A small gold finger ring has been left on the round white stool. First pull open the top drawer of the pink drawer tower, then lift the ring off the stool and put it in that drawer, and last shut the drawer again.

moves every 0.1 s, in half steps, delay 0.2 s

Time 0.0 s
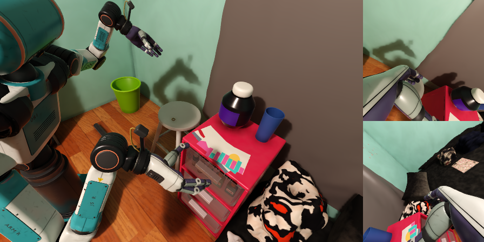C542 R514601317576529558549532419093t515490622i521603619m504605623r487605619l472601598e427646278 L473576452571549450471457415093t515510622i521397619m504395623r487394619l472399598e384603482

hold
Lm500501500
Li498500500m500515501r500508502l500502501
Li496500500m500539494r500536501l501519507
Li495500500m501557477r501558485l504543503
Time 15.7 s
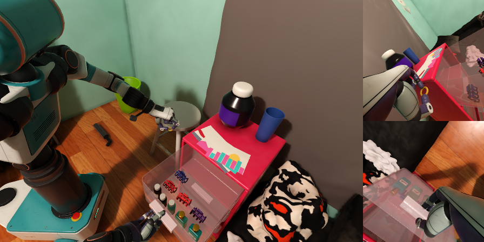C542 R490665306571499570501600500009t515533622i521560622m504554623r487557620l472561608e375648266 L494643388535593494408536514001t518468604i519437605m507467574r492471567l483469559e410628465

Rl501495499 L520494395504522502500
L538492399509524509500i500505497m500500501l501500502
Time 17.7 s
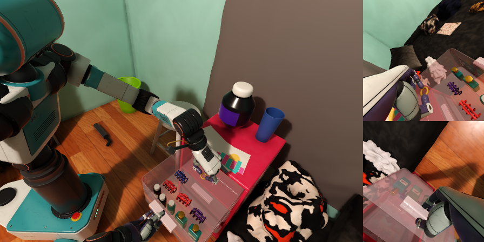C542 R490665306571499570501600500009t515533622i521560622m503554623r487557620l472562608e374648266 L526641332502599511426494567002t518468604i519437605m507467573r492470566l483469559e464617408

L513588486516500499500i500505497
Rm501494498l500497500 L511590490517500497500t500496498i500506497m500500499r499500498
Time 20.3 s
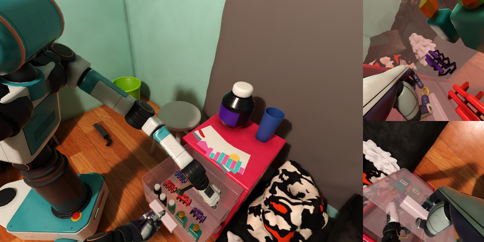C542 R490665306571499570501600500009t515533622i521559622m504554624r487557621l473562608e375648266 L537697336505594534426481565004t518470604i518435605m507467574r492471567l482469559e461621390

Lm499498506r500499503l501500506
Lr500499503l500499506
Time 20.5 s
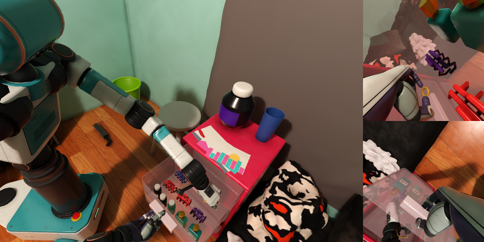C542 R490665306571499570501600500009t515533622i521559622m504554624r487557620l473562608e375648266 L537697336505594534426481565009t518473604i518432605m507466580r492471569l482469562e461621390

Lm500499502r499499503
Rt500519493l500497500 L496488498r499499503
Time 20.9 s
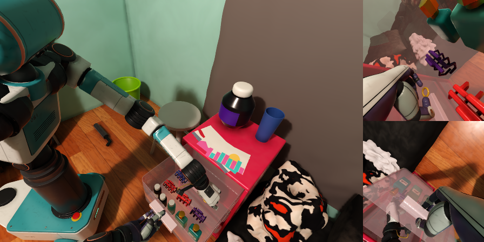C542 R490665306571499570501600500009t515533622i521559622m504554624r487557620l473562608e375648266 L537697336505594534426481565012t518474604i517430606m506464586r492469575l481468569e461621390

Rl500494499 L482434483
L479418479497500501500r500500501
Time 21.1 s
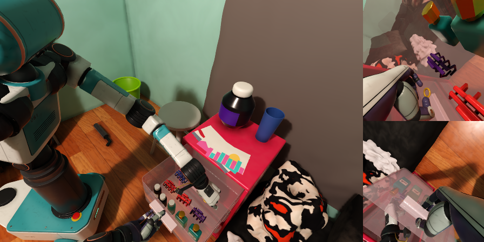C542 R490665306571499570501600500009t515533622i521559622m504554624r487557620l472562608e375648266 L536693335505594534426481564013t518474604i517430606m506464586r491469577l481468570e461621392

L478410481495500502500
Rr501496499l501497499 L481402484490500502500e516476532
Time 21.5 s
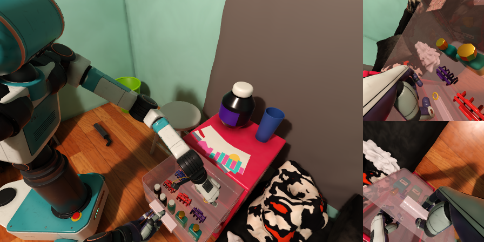C542 R490665306571499570501600500009t515532622i521559622m504554624r487556620l472561608e375648266 L532678331505595532426483565013t518474604i517430606m506464586r491469578l482468571e463619398

Rr501495498l500499500 L493396497483498503500
L497398501481498502500
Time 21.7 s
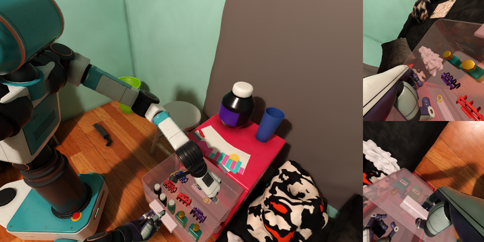C542 R490665306571499570501600500009t515533622i521559622m504554624r487557621l472561608e374648266 L530664329505597525426487565013t518474604i517430606m506464586r491469578l482468570e465616402

L499406502481498502500
L499430502488498503500
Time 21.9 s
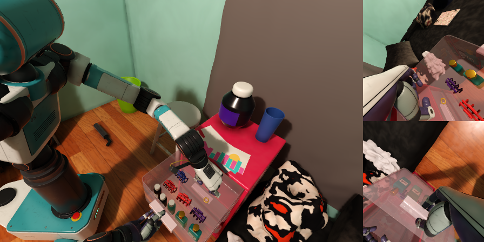C542 R490665306571499570501600500009t515533622i521559622m504554624r488557621l472562608e375648266 L530653329504598519425490566013t518474604i517430606m506464586r491469578l482468570e467613405

Rm500492496r500496499l501497500 L499456502493500501500
L500478500496500500500
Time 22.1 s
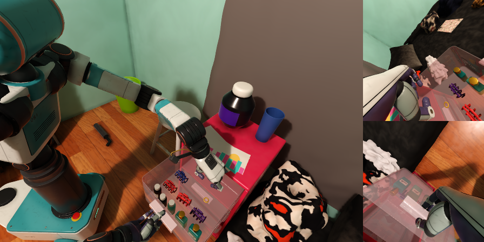C542 R490665306571499570501600500009t515533622i521559622m504554624r488557620l472562608e375648266 L530643329503599512425494566013t518474604i517430606m506464586r491469578l482468570e468611408

hold
Rr501495498l500494499 L500498500
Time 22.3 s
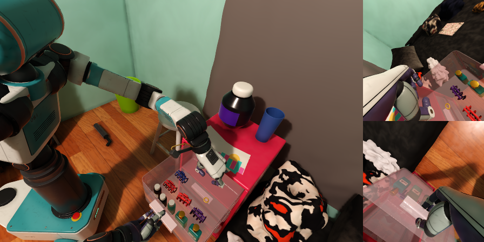C542 R490665306571499570501600500009t515533622i521559622m504554624r487557621l473562608e375648266 L530640329503599510425496566013t518474604i517430606m506464586r491469578l482468570e468610408

hold
R498496504 L497498501
R507496510l501497499 L495498502
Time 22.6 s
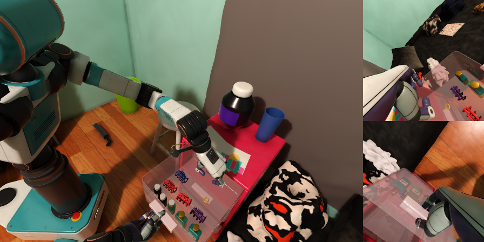C542 R490665306571499570501600500009t515533622i521559622m503554623r487557621l472561608e375648266 L530640329502600510425496566013t518474604i517430606m506464586r491469578l482468570e468610408

R517496521 L492496503497498497500
R535496538 L484494506494496495500
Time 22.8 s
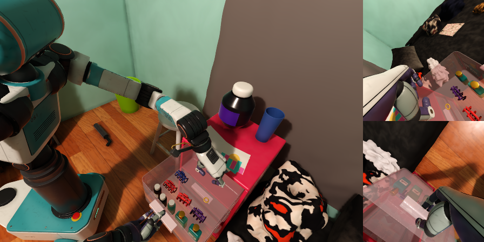C542 R490665306571499570501600500009t515532622i521559622m503553623r488556620l472561608e375648266 L530639329502600510425496566013t518474604i517430606m506464586r491469578l482468570e468610409

R550496554r500496499l500499500 L476490509493496492500
R560496565 L468486512491494491500e488514536
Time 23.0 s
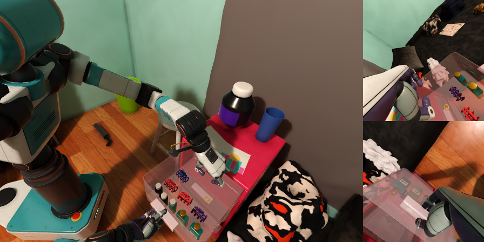C542 R492665308571499570501600500009t515533622i521559622m503553623r488556620l472561608e377649267 L529639329503600509424497565013t518474604i517430606m506464586r491469578l482468570e468610409

R565496570 L461484513488492488500
R567496570 L457482513486492487500
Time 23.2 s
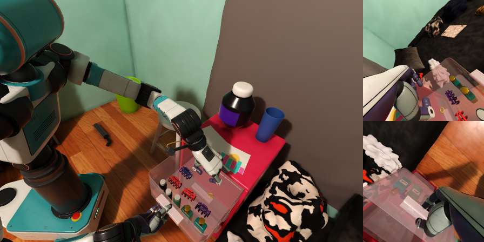C542 R498665313571499570501600500009t515533622i521559622m503553623r488556620l472562608e383651270 L527638330506600506423501564013t518474604i517430606m506464586r491469578l482468570e467612412

R567496569 L457484513486492487500
R567496569 L458484514486492487500
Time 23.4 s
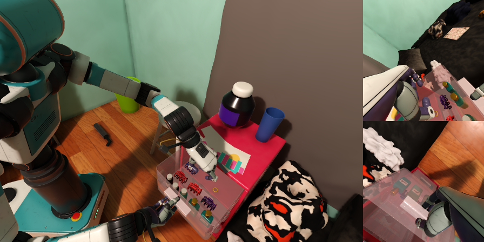C542 R505665320571499570501600500009t515533622i521559622m503554623r487557621l472562608e390653275 L523637331510599502422507562013t518474604i517430606m506464586r491469578l482468570e465614417

R567496570 L458484516486490487500
R567496570r501494498l501497500 L456484515486490487500
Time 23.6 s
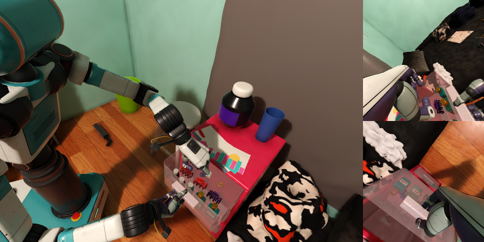C542 R512665327571499570501600500009t515533622i521559622m503554623r487557621l472562608e398655281 L518635332515599497420514559013t518474604i517430606m506464586r491469578l482468570e462617421

R566496568 L456484515488492488500
R555496558 L457484513488492488500
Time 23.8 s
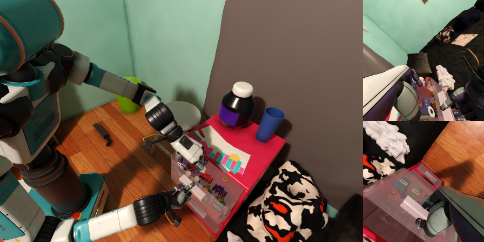C542 R519665335571499570501600500009t514533622i521559622m503554623r487557621l472562608e406655286 L514633333521597492419522555013t518474604i517430606m506464586r491469578l482468570e459621424

R544496547l500494499e550488530 L459486512488492488500
R531496534 L465488508490494489500
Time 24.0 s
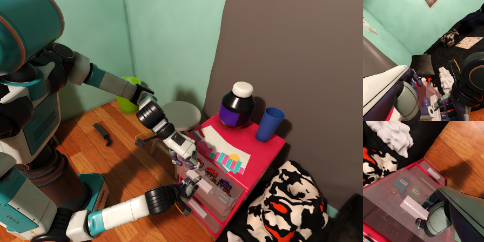C542 R525665340571499570501600500009t514533622i521559622m503554623r487556621l472562608e413654292 L510632334525596489419527552013t518474604i517430606m506464586r491469578l482468570e456623427

R520496523 L473492505493496492500
R511496514t501520492i500494498r500495498l501497499 L480494504494496493500
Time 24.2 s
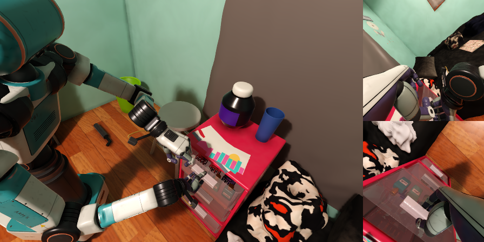C542 R532665347571499570501600500009t514532622i521559622m503554623r487556621l472561608e419653296 L505630336531594484419535547013t518474604i517430606m506464586r491469578l482468570e452626430

R507496510 L488496503e494502508
R504496506
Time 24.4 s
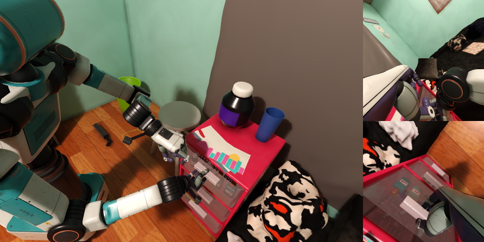C542 R534665349571499570501600500009t514532622i521558622m503553623r487556621l472561608e421653297 L502629337534592482419539544013t518474604i517430606m506464586r491469578l482468570e450628431

Rt501519493l501499500
L499498502
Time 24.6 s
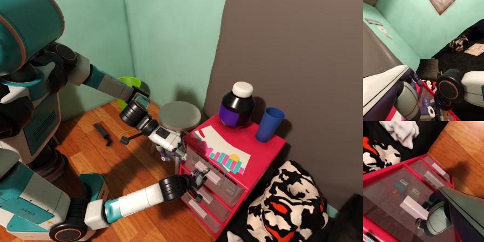C542 R535665350571499570501600500008t514533622i521558622m503553623r487556620l472561608e422652298 L501629337536591481419541543013t518474604i517430606m506464586r491469578l482468570e449629432

hold
Rt501514495i499495499m501494497r501496499
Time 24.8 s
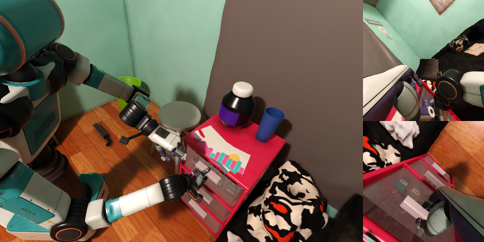C542 R535665350571499570501600500008t515533622i521558621m503554623r487556620l472562608e422652298 L501629337536591481419541543013t518474604i517430606m506464586r491469578l482468570e449628432

Rt500505499i500498500m500498499r500499500l500499500
Rt500499500i501500500m500501500r500500499l500501500
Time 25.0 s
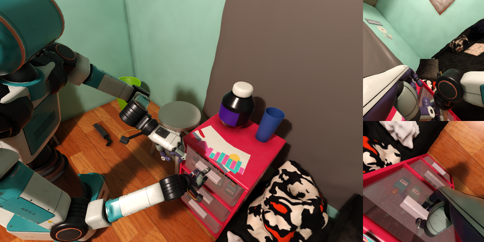C542 R535665350571499570501600500008t515533622i521559622m503554623r487556620l472562608e422652298 L501628337536591481419541543013t518474604i517430606m506464586r491469578l482468570e449628432

Ri500500499r500500499l500501500
Rt500499500r500501500l500501500
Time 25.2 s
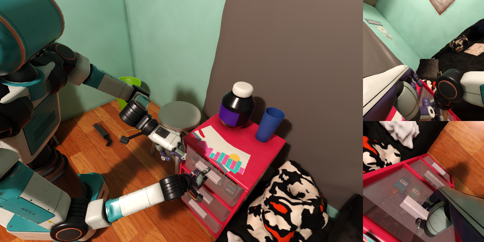C542 R535665350571499570501600500010t515532622i521560622m503554623r487557621l472562608e422652298 L501628337536591481419541543013t518474604i517430606m506464586r491469578l482468570e449628432

Ri500501500m500500499r500501500l500502500
Rt500497499i500503500m500502499r500503500l500503500
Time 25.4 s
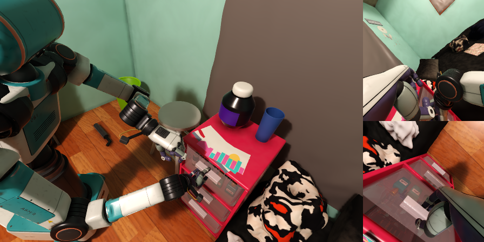C542 R535665351571499570501600500012t515531622i522560622m503556624r486558620l472563608e422652298 L501628337536591481419541543013t518474604i517430606m506464586r491469578l482468570e449628432

Rt500495500i500509501m500509500r500508500l500506500
Rt500493500i500513501m501515499r501511499l500508500 L498498499
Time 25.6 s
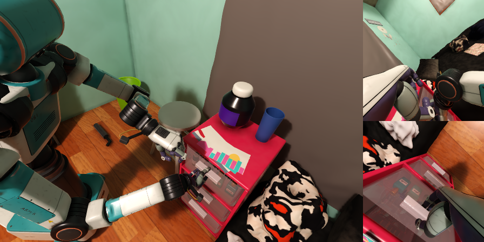C542 R535665351571500570501600500013t515531622i521561622m503556624r486559621l472564608e423652298 L501628337536591481419541543013t518474604i517430606m506464586r491469578l482468570e449628432

Rt500493500i500514501m501514499r501513499l500509499
R500500500m501509500r501508499 L500500500
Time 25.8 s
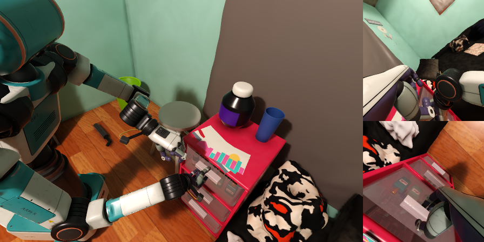C542 R535665351571500570500600500019t515528622i521564622m503559623r486562621l472567608e423652298 L501628338536591481419540543013t518474604i517430606m506464586r491469578l482468570e449628432

R499500497i500503500 L499500497
hold
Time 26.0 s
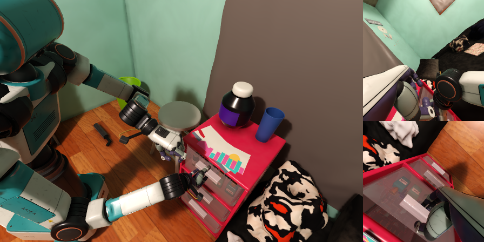C542 R535665351571500570500600500033t515524622i521574623m504570622r487570620l472573608e423652298 L500628338536591481419541543013t518474604i517430606m506464586r491469578l482468570e449628432

R496500494i500498500
R489498491i500498500 L499498502
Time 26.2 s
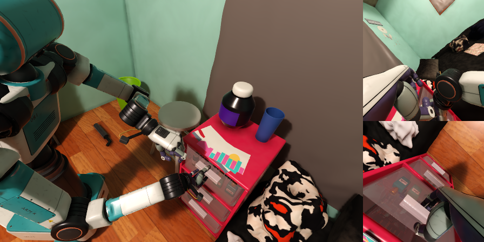C542 R535665351571500570500600500038t514522622i521578623m504573623r488574620l472576608e423652298 L501628338536591481419541543013t518474604i517430606m506464586r491469578l482468570e449628432

R481498480i500497500
R470498471 L499498502
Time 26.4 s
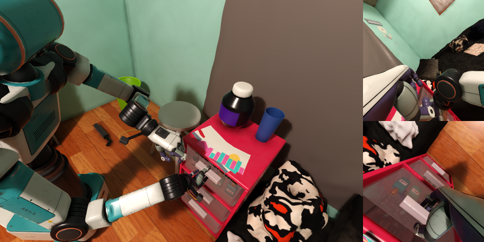C542 R535665351571500570500600500039t514522622i521577623m504573623r488574619l472576607e422652298 L501628337536591481419541543013t518474604i517430606m506464586r491469578l482468570e449628432

R454494457
R440492444
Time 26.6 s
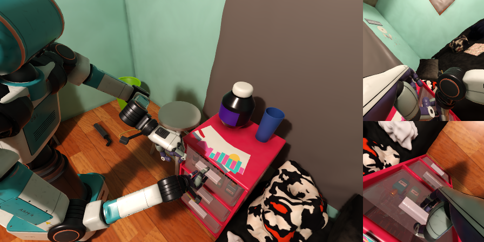C542 R533665348571500570500600500038t514521622i521575623m504574623r488574619l472576607e420653297 L501628337536591481419541543013t518474604i517430606m506464586r491469578l482468570e449628432

R439490441
R446490446
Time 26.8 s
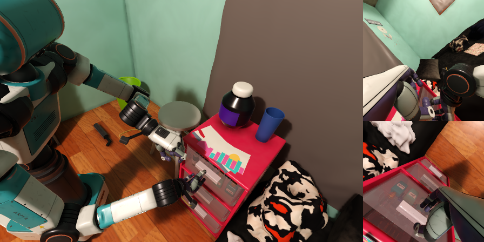C542 R528665344571500570500600500038t514521622i521574623m504574623r488574619l472576607e416654293 L501628337536591481419540543013t518474604i517430606m506464586r491469578l482468570e449628432

R460492462
R476494476e479498475
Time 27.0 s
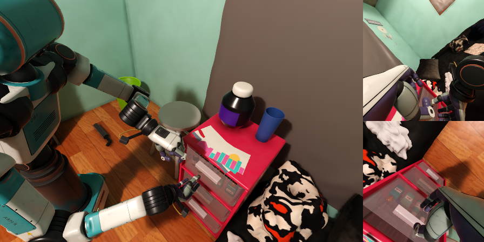C542 R521664337571500570500600500037t514521622i521574623m504574623r488574619l472576607e409655288 L500628337536591481419541543013t518474604i517430606m506464586r491469578l482468570e449628432

R490496489e492498483
hold
